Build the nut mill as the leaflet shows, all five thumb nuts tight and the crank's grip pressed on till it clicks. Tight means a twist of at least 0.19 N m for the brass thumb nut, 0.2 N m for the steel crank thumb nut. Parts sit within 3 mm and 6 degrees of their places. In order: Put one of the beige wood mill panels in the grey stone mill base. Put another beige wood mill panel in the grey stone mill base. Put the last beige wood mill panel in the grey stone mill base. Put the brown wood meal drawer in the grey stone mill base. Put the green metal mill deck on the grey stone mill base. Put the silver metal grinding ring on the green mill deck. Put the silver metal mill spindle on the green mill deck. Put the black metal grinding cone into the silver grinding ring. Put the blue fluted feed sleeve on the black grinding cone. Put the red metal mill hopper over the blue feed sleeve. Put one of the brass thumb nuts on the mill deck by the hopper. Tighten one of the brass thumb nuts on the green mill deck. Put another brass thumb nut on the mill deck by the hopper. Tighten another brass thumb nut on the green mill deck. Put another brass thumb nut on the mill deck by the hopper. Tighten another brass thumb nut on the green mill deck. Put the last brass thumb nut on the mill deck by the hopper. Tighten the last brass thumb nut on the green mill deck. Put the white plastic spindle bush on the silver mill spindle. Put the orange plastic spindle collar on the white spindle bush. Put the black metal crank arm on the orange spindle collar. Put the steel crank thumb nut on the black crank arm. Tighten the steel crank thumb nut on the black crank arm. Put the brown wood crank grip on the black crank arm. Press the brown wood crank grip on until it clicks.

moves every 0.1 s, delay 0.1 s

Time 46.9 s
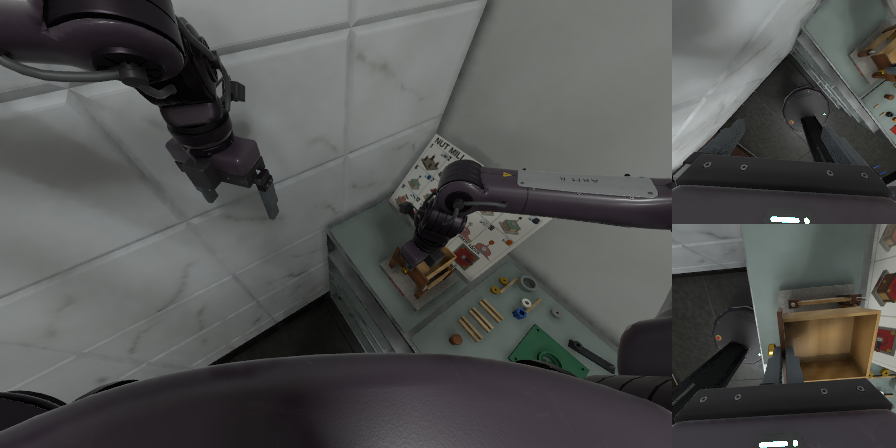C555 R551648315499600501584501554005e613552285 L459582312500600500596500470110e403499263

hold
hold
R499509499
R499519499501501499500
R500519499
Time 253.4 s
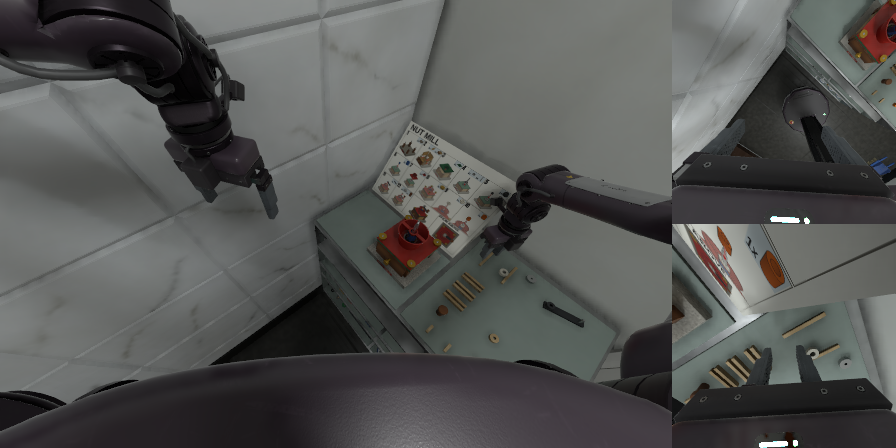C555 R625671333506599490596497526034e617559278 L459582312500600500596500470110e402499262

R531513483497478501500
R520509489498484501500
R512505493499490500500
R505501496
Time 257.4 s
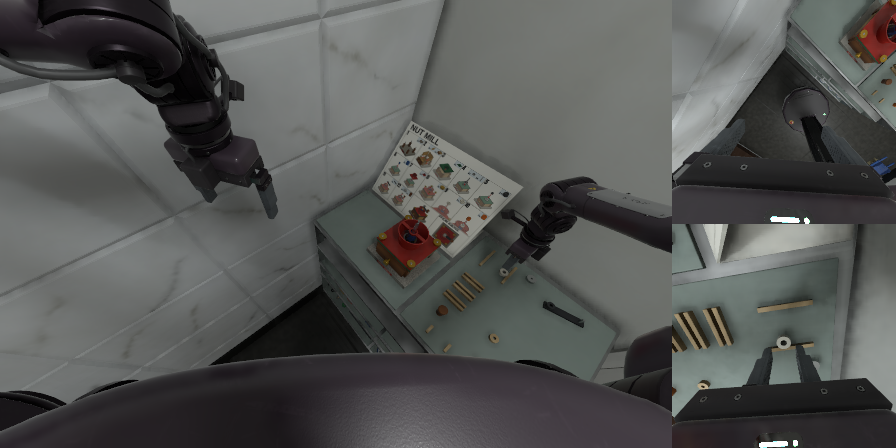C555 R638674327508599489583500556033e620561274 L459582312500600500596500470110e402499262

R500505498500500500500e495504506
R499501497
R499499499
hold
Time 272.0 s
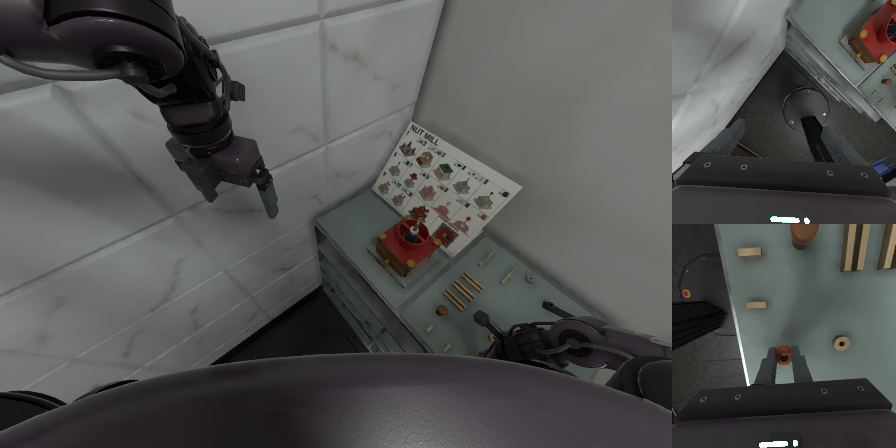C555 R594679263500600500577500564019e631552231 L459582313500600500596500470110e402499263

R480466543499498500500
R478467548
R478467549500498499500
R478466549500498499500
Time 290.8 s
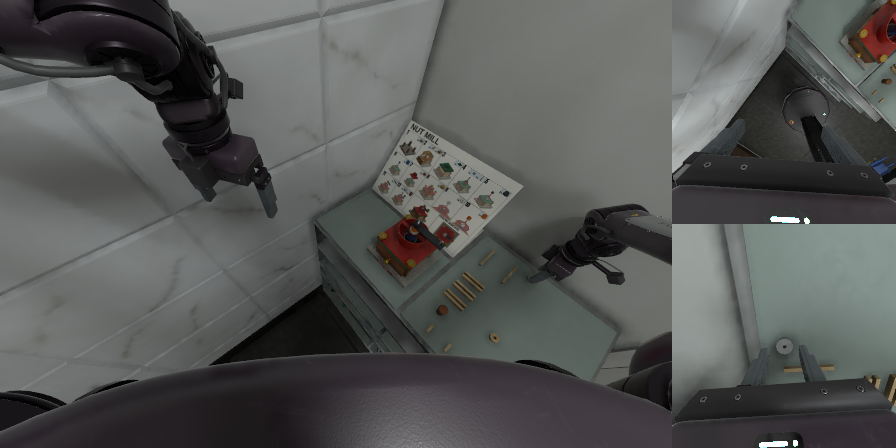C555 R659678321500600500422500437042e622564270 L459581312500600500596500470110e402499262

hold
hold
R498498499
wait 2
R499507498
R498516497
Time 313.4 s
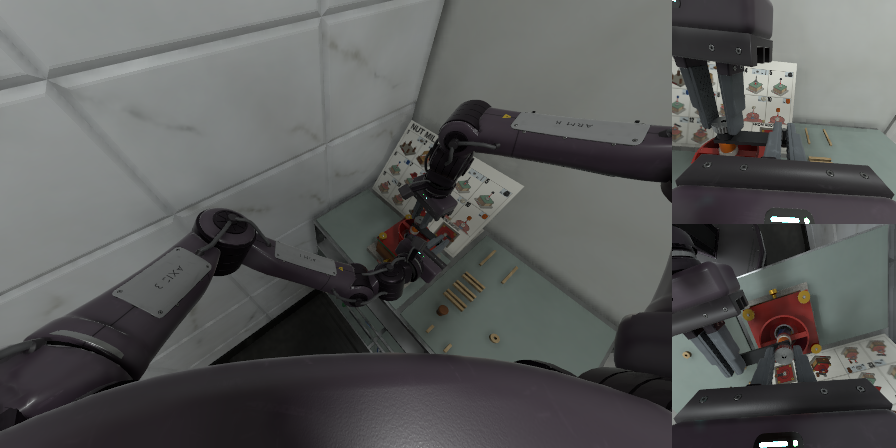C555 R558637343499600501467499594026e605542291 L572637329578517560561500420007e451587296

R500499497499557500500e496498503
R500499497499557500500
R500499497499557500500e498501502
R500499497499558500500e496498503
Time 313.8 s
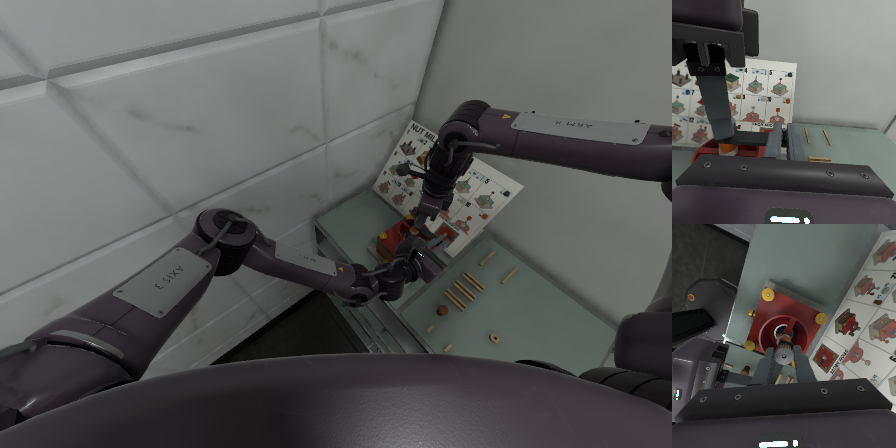C555 R558637343500600501551500586026e605543291 L573637329578517560561500420007e451588296

R500499497499558499500
R499499497499557499500e498500502
R500499497500557500500e497498502
R500499497500553500510
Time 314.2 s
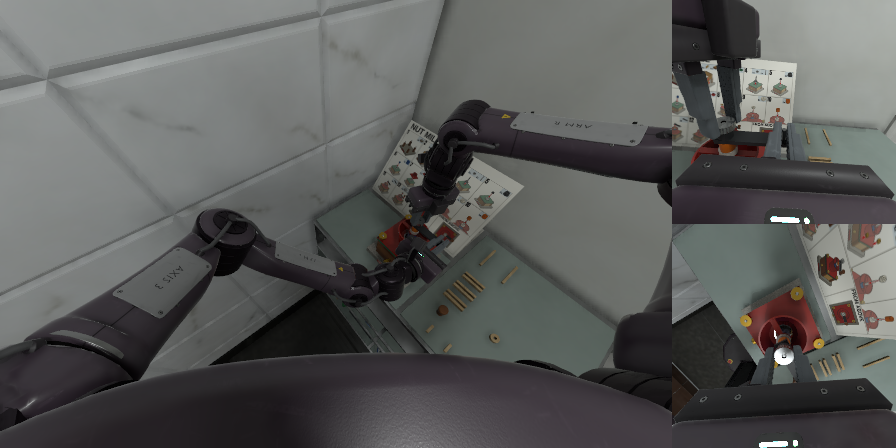C555 R558637343500600500599500516026e605543291 L572637329578517560561500420007e451588296

R500499497500533500500
R500499497499512500500
hold
R498499499500495500500
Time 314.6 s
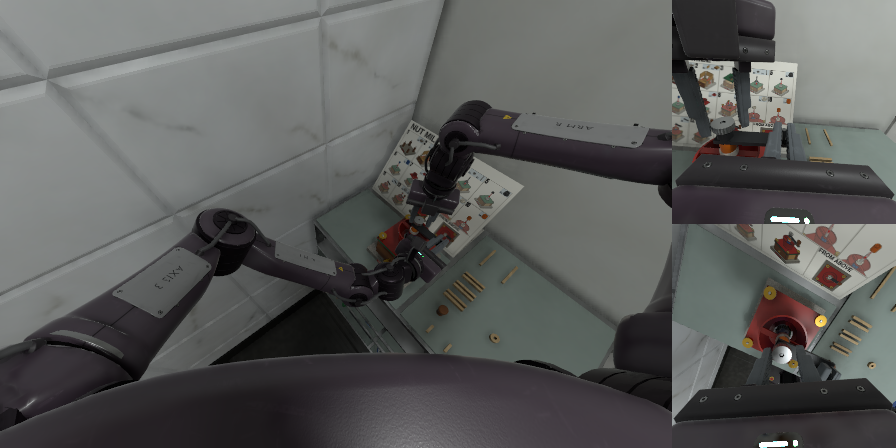C555 R559637343500600500594500466036e606544291 L572637329578517560561500421007e451588297

R498499499500475500500
R499499499500454500500e495493503
R499499499501445500500
R499499499501443500500
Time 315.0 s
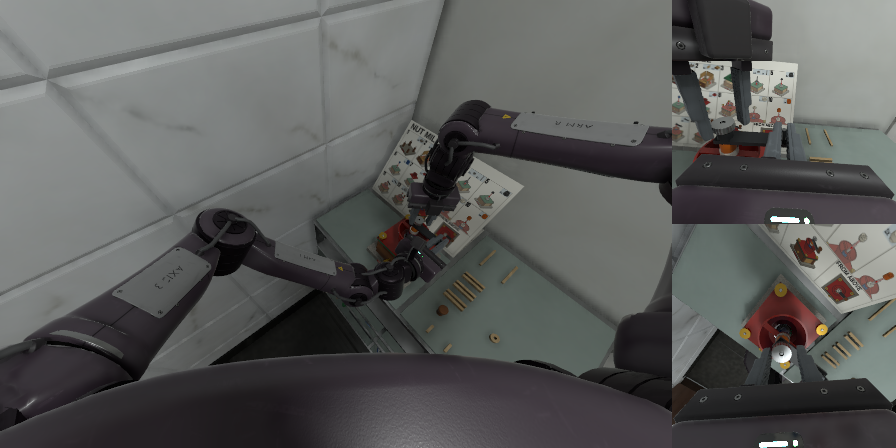C555 R559637343500600500600500501036e605542291 L572637329578517560561500421007e451588297

R499499499500443499500e494489503
R499499499500442499500
R498499499500443500500
R499499498500443500500e495492502
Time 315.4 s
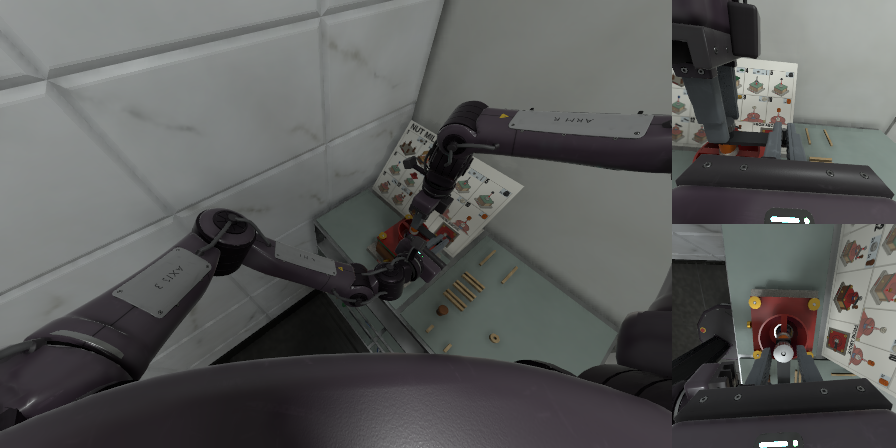C555 R559637343500600500564500577036e603538291 L572637329578517560561500421007e451588297

R499499498500443500500e496495502
R499499498500443500500
R499499499500443500500e498501502
R499498499501443500500
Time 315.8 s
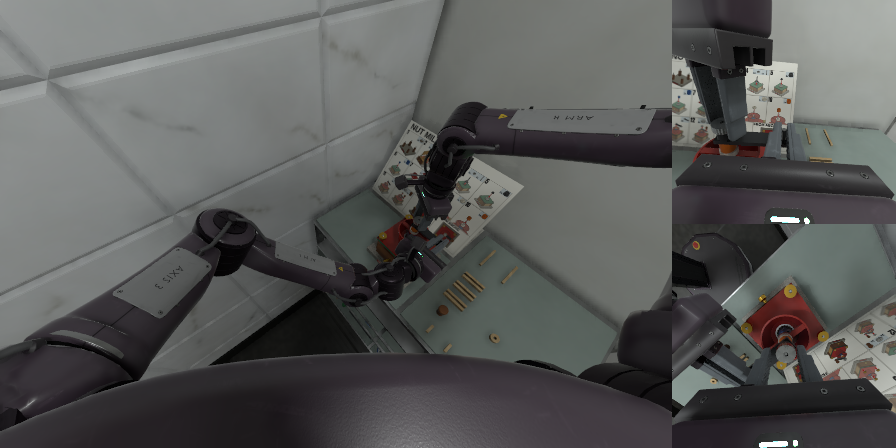C555 R559637343500600500483500598036e603536292 L572637329578517560561500421007e451588297

R499499499501443500500e497499502
R499499499500443500500e499504502
R499499499500443500500
R500499499500442500500e499503502
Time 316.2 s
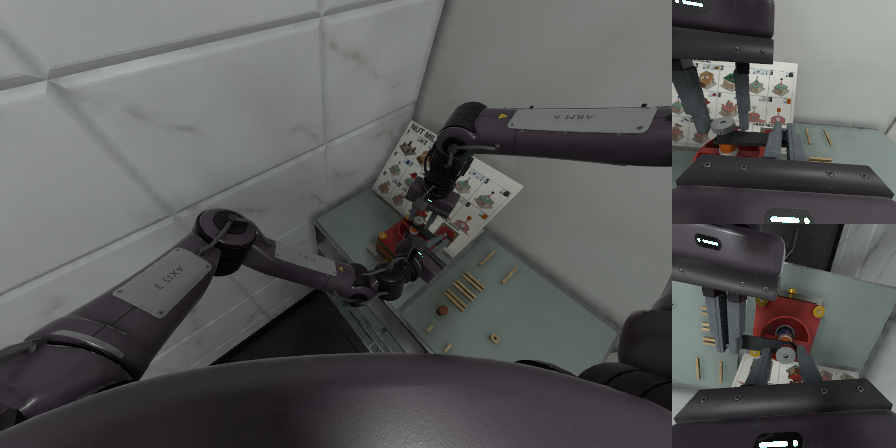C555 R558637343500600500414500550036e603536292 L572637329578517560561500421007e451588297

R499499499501442500500
R499500498501443500500e499501501
R499499498500443499500
R499499498500443499500e496500503
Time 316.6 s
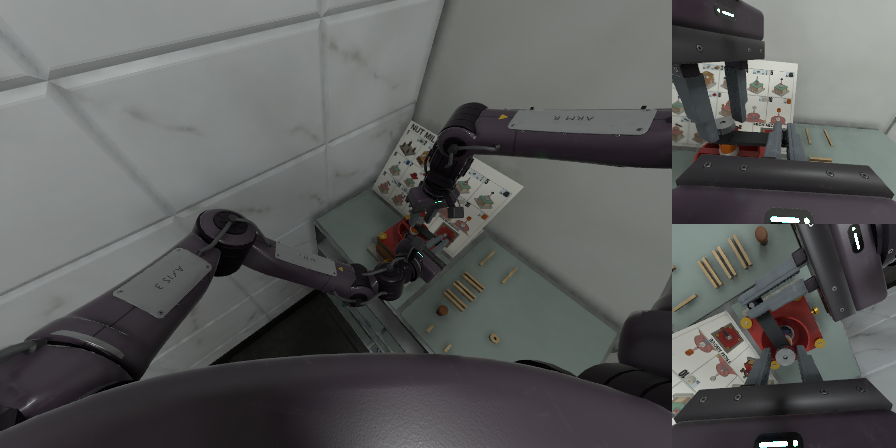C555 R558637343500600500406500466036e603536291 L572637329578517560561500421007e451588296

R498498499500443500500e500504501
R499499499500443500500
R500499499500443500500e498501502
R499499499500442500500
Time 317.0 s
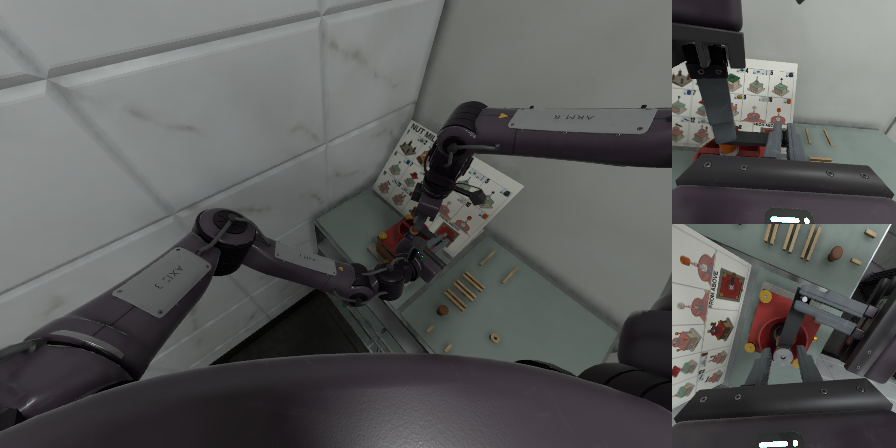C555 R559637343500600500465500406036e603536291 L572637329578517560561500421007e451587297

R499499499500443500500
R499499499500447500464
R499499498500467500500
R499499498500488500500
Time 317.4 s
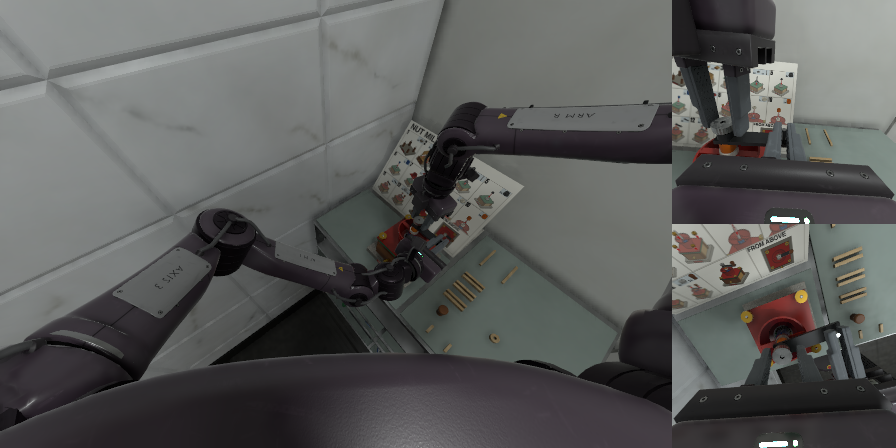C555 R559637343500600500547500412036e602534292 L572637329578517560561500421007e451588297

hold
hold
hold
hold
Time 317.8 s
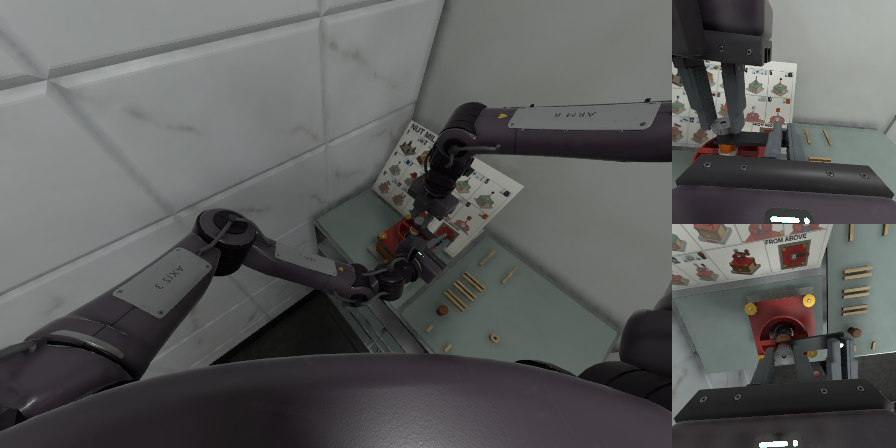C555 R558637343499600501557501418026e602533291 L572637329578517560561500420007e451588297

hold
R499500498499525499500
R499500498499549500500
R500500498500557500500
R500500497500558500500
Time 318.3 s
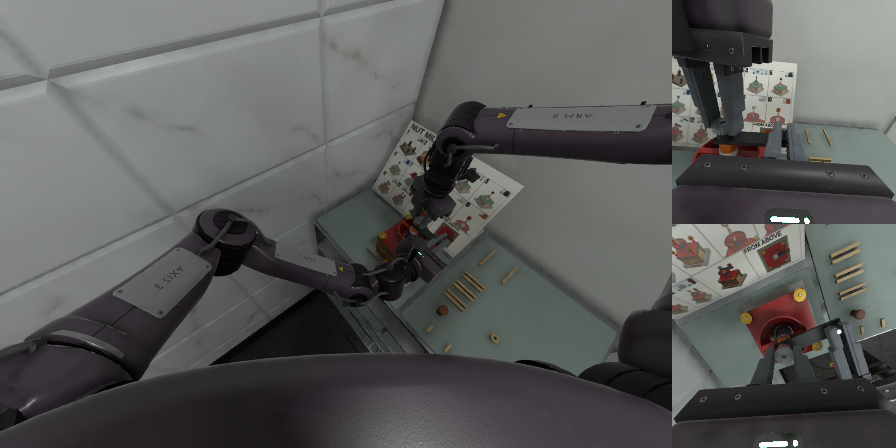C555 R558637343500600500524500403026e602536292 L572637329578517560561500421007e451588297

R500500498500558500500
R499500498500558500500e500508502
R499500498499558500500
R499500498500557499500
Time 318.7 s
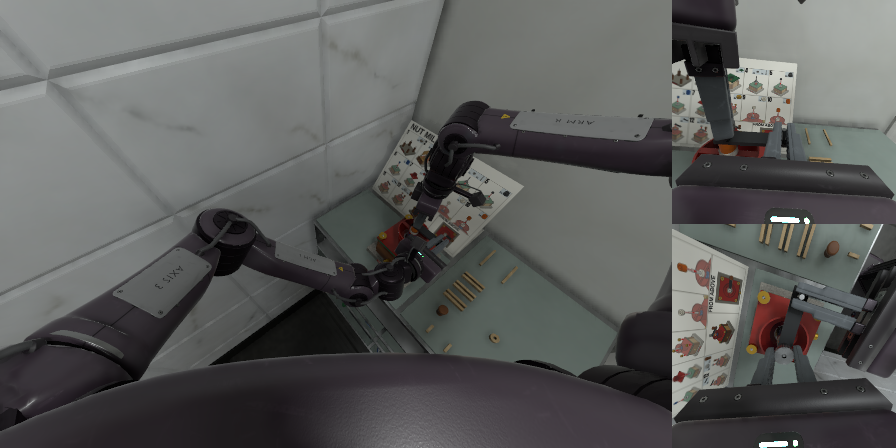C555 R558637343499600500440500420026e604540291 L572637329578517560561500421007e451588297

R500500498500557499500
R500500498500558500500e500506501
R500500498500558500500e497498502
R500500498500558500500
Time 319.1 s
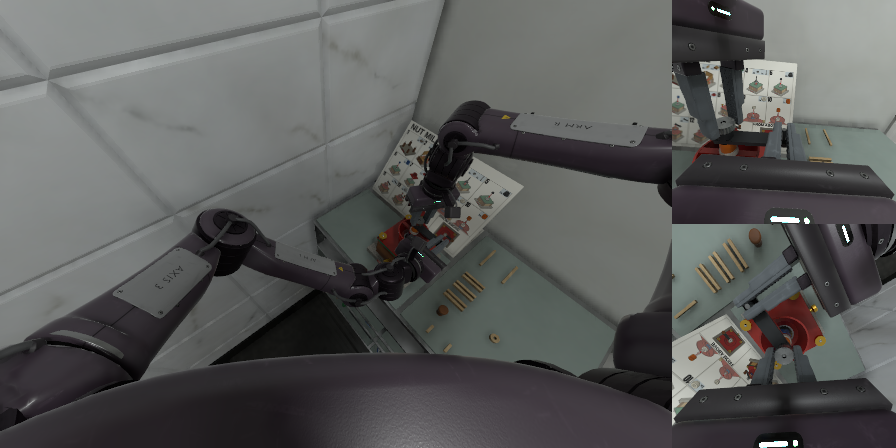C555 R558637343500600500400500494026e606543291 L572637329578517560561500420007e451588297

R500500498499557500500e498500502
R500500498499557500500e496497503
R500500498500558499500
R500500497500558499500e498501502
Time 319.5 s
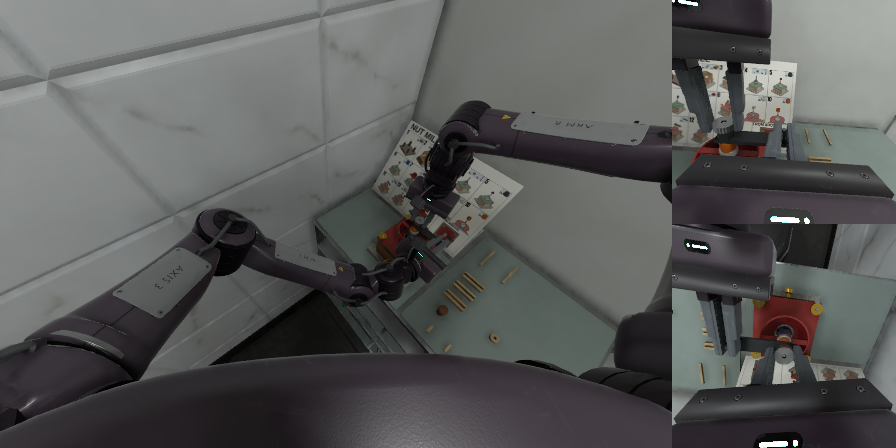C555 R558637343499600500431499572026e605542291 L572637329578518560561500420007e451588297

R500500497499558500500
R500500497499558500500e498503502
R500500497500558500500e497498502
R500500497500558500500
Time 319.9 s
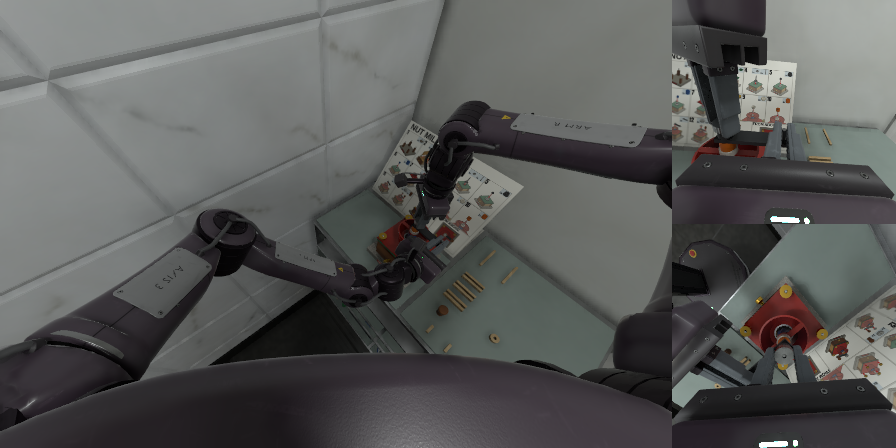C555 R558637343500600500511500599026e605544291 L572637329578517559560500420007e451588296

R500500497499558500500e498501502
R500500497499556500500e496498503
R500500497499548500500
R499500497500538500500
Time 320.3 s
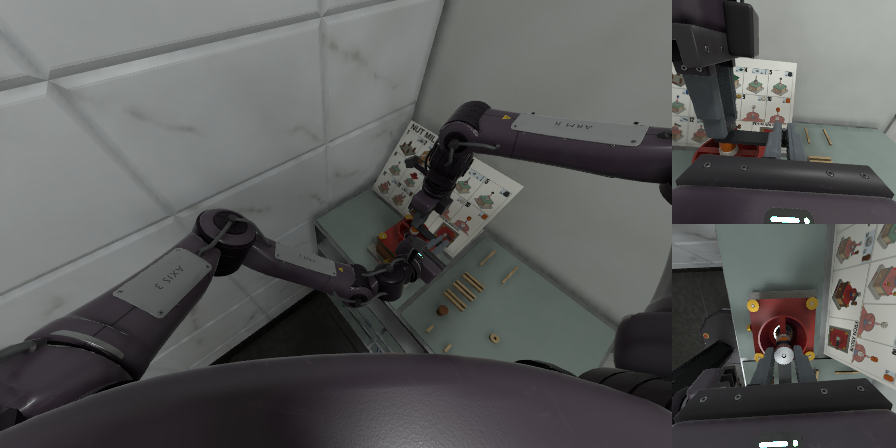C555 R559637343500600500582500557027e605543291 L572638329578517560561500420007e451588297

R498499498500527500500
R498499499500518500500e495500504
R499499500500509500500
hold
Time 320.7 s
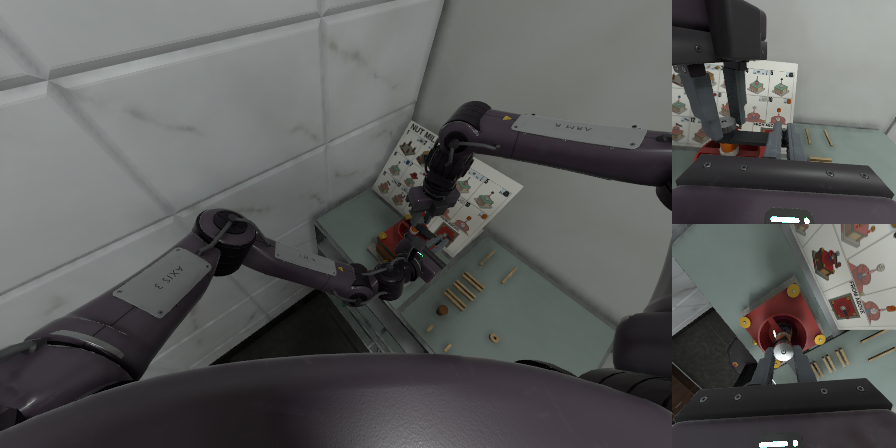C555 R559637343500600500599500517026e606544291 L572637329578517560561500421007e451588297

hold
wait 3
R498499500
hold
hold
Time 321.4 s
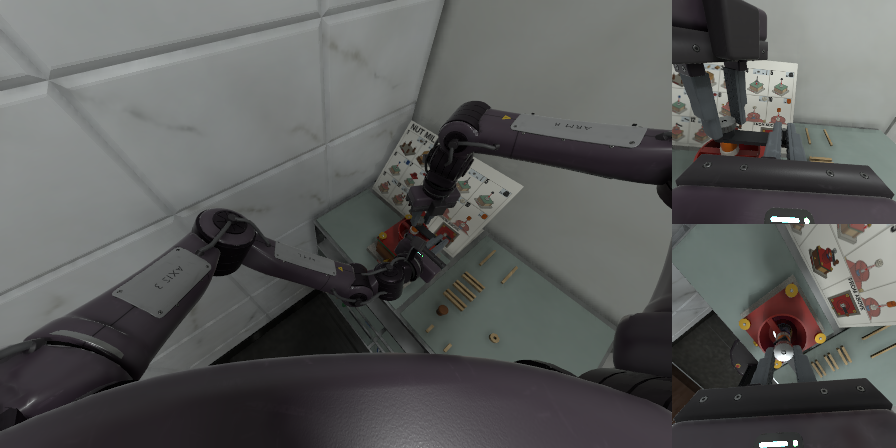C555 R559637343500600500599500515026e605544291 L572637329578517560561500421007e451588297

R498499500500501500511 L500499499501500500519
hold
hold
hold
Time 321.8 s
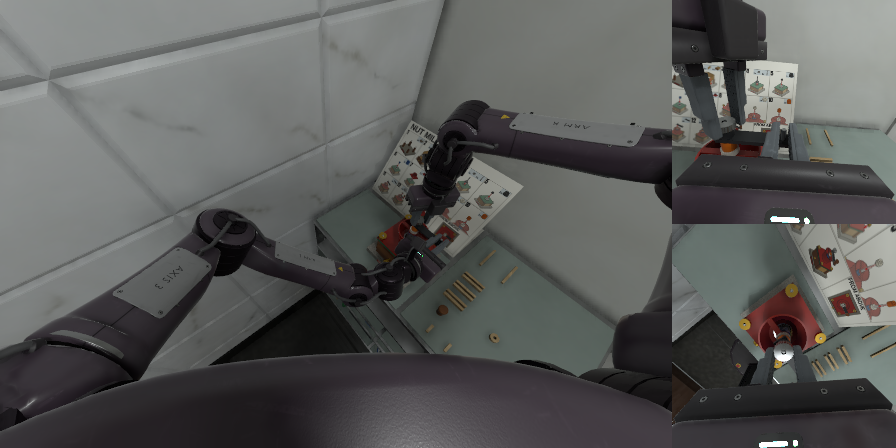C555 R559637343500600499599500514026e605544291 L572637329578517560561500421019e451588297

hold
hold
L495498495
L487496490
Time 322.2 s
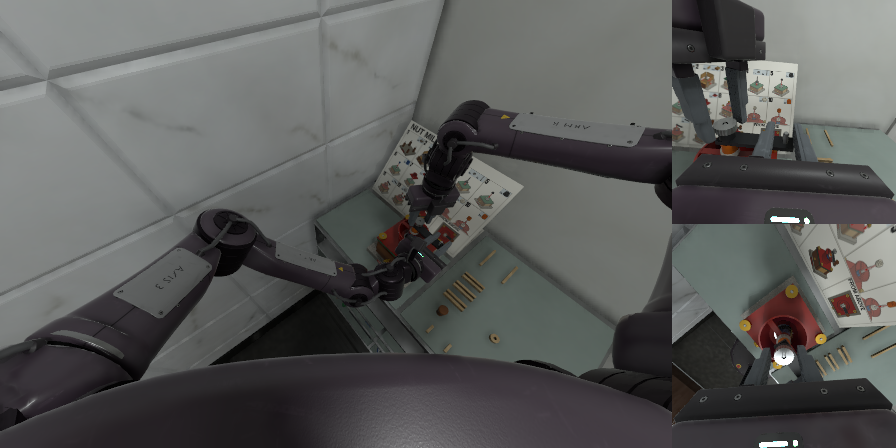C555 R558637343500600500599500514037e605544291 L572637329578517560561500421026e451588296

L479494484
L472492479500500500500
L467488475e469500500
L464483472e465501498
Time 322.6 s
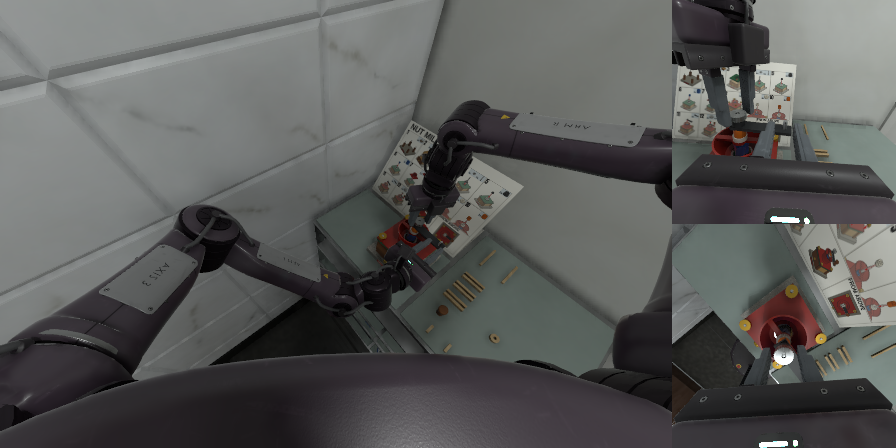C555 R558637343500600500599500514037e605544291 L562635322578518560561500421026e444586297

L463481471e462504494
L464481472e463505491
L471483477e468507489
L480488483e476506490
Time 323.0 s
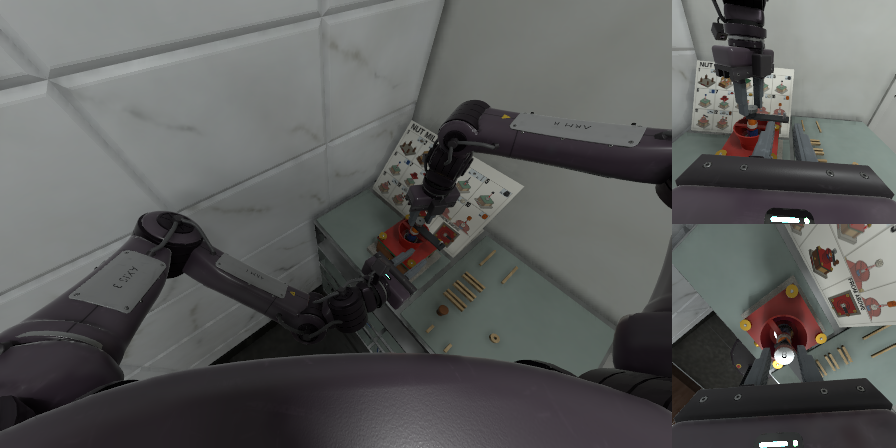C555 R559637343500600500599500514037e606544291 L547627310578518560561500421026e429588295

L488493490
hold
hold
hold
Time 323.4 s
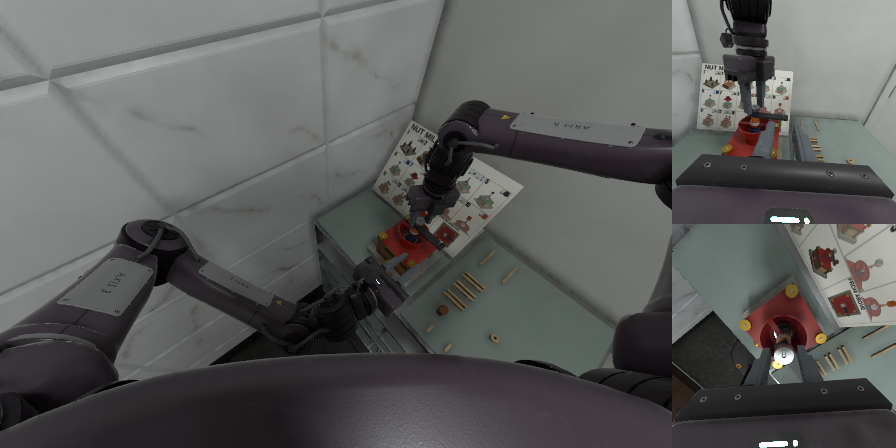C555 R559637343500600500599500514037e606544291 L543624307578517560561500421026e422590293

hold
hold
hold
R498499498 L498500498
L498500498
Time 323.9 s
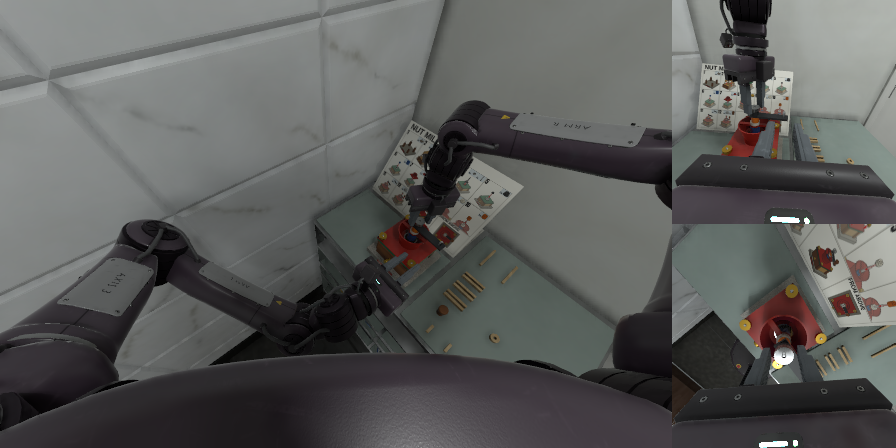C555 R559637343500600500599500514037e606544291 L543624307578517560561500421026e422590292

R499499498
hold
hold
R499487499e498490500
R501475498501498500500e498480497
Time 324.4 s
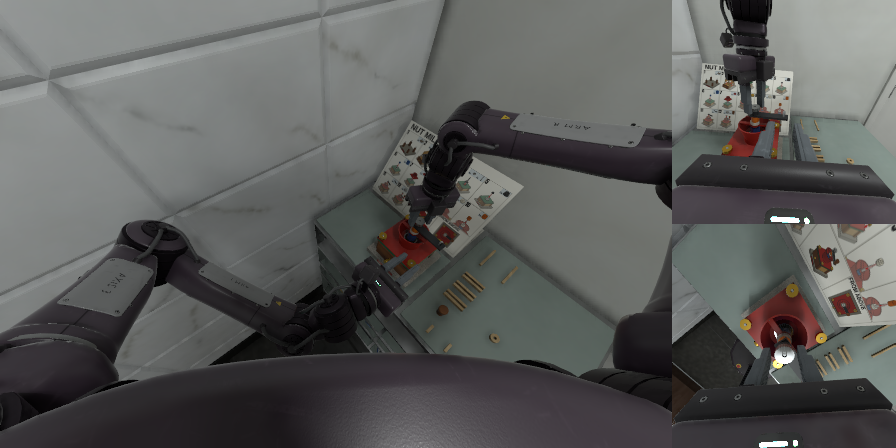C555 R559637343500600499599500514037e606544291 L543625307578517560561500421026e422590292

R508471492501491500500e504476490
R517475483500483500507e512480482
R527487475500473500500
R534501468500465499500
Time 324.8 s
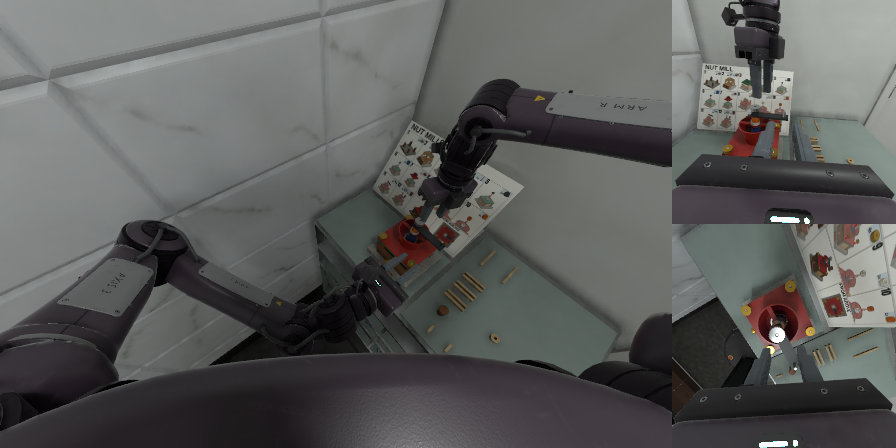C555 R564625338500600501595500532037e609535285 L543625307578517560561500421026e422590292

R532514462499461499500
R526523458499459500500
R518534459500461500500
R511542460500465499500
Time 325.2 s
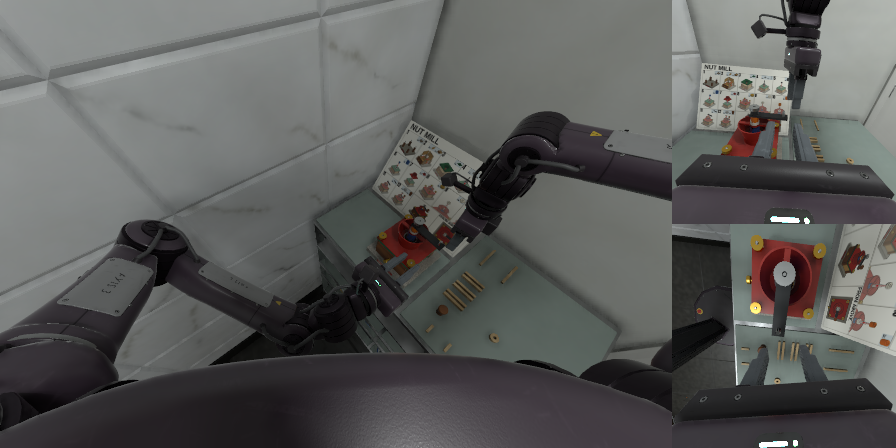C555 R577633322499600500560500580044e621539271 L543625307578517560561500421026e422590293

R505544459500466499500e513528478
R502542458500466500500e512529476
R500543460500469500500e507523481 Le500500500
R497545465501473500500e503518489
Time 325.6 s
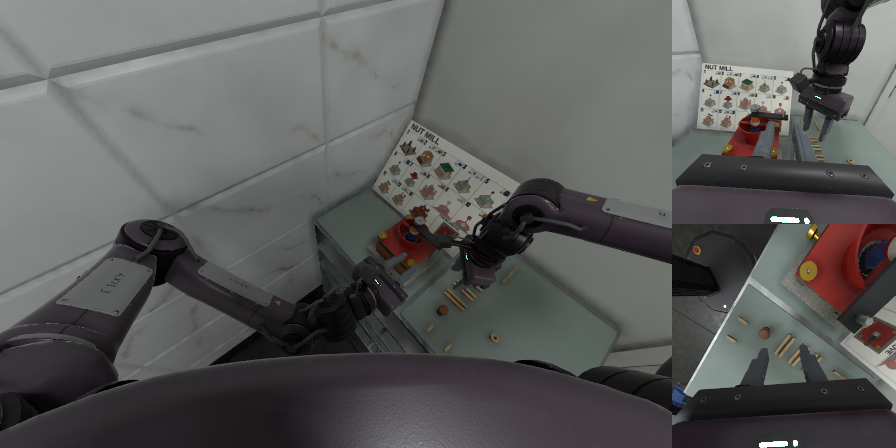C555 R580653305500600500513500599044e627551259 L543624307578517560561500421026e422589293

R497543474500481500500e499513501
R497538485500489500500e497513507
R497527492500494500500
R498516494500497500500
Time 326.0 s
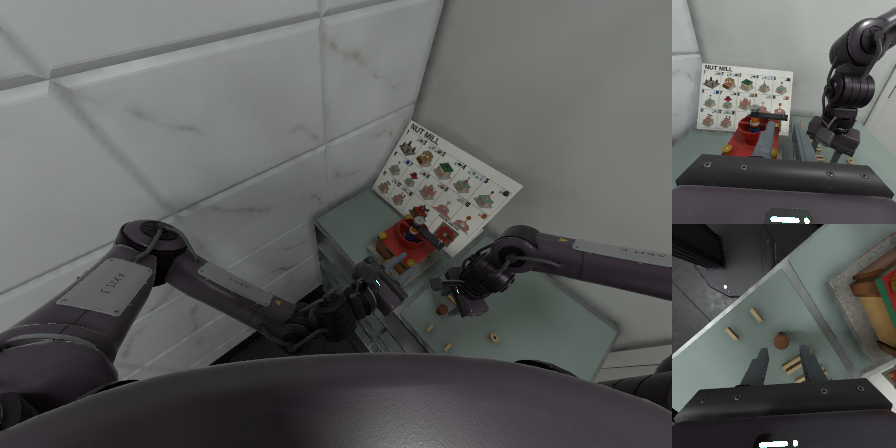C555 R579671295500600499488501599044e627558259 L543624307578517560561500421026e422590293

R498507497
R499502498
hold
hold
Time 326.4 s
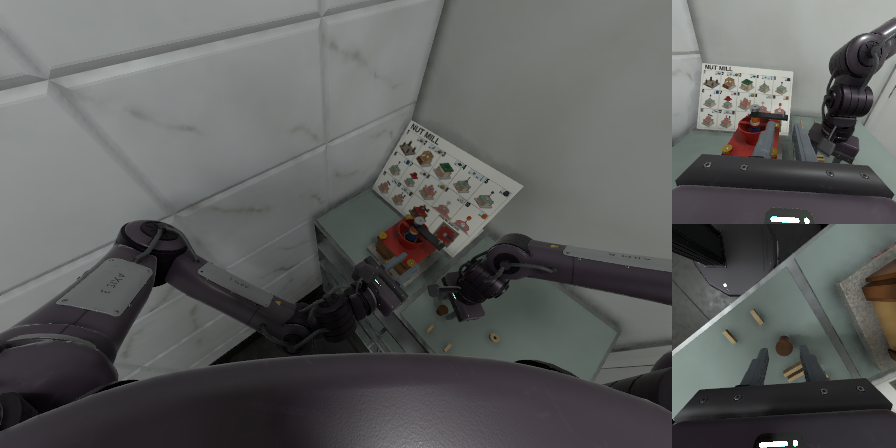C555 R578674294500600500486500599044e627559260 L543625307578517560561500421026e422590293

R499500499
hold
R499501499
R499508499
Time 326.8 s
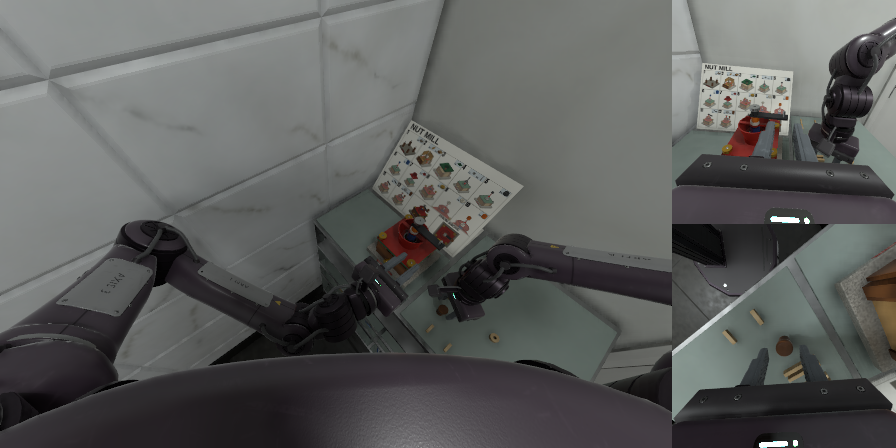C555 R578675294500600500486500599044e627559260 L543625307578517560561500421026e422590293

R499516499
R499517500
R500513500
R499507499
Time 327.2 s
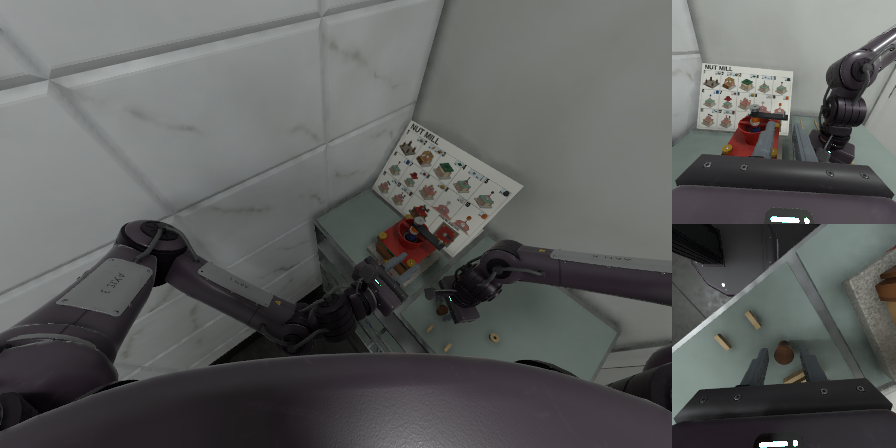C555 R578681295500600500486500599044e625561263 L543625307578517560561500421026e422590293

hold
hold
R499498499501500500460
R499499499501500500460
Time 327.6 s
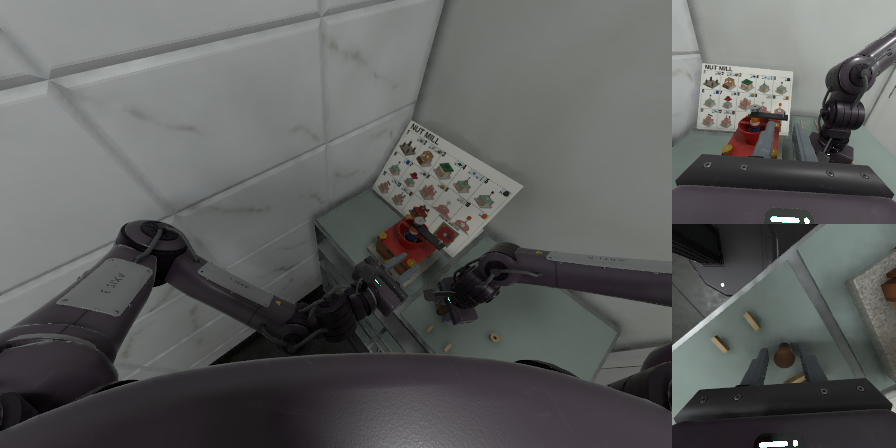C555 R578682294500600500486500599044e625562264 L543625307578517560561500421026e422590293

R499499499500500500460
hold
R499499500500500500460
hold
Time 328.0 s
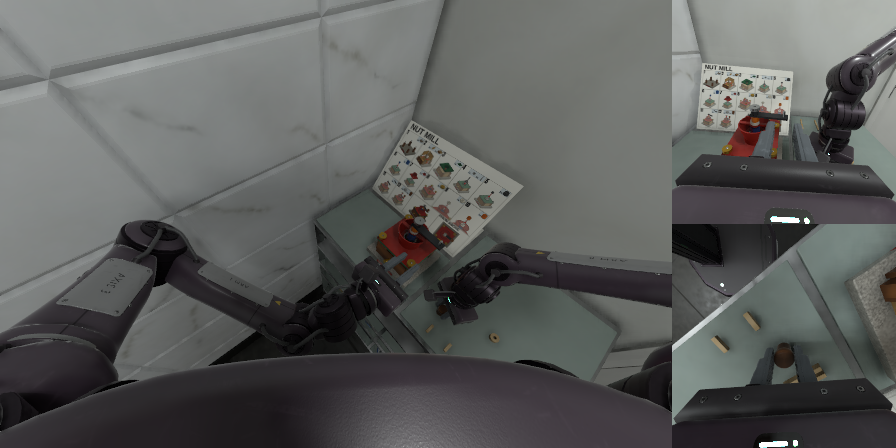C555 R578682294500600500486500599027e625562264 L543625307578517560561500421026e422590293

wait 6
R500500500
hold
hold
R500487500
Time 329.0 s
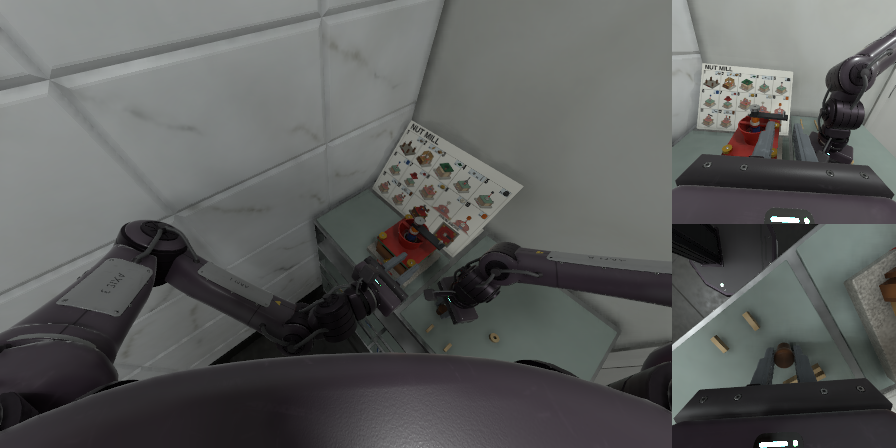C555 R579682295500600500486500599026e625562264 L543625307578517560561500421026e422590293

R501472501500498500500
R502456503500494500500
R504445506500489499500
R507443514500479499500
